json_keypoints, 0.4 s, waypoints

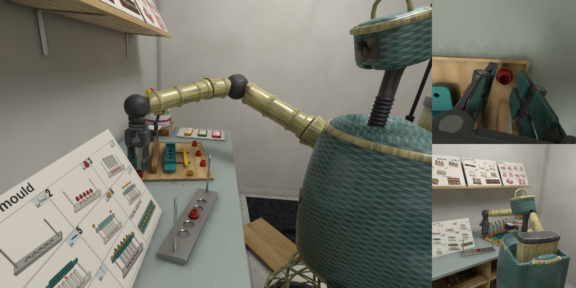R 802 60 59, 0 0 -100, 96 26 0, 32. Base. Camera 282 745 474, 28 -89 -35, -94 -33 8
{"arm": {"points": [801.5, 59.9, 178.5, 776.7, 53.5, 58.4, 826.9, 67.2, 58.6]}, "base": [0.0, 0.0, 0.000]}

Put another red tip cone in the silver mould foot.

{"arm": {"points": [801.5, 59.6, 161.4, 776.8, 53.3, 41.2, 827.0, 66.8, 41.5]}}
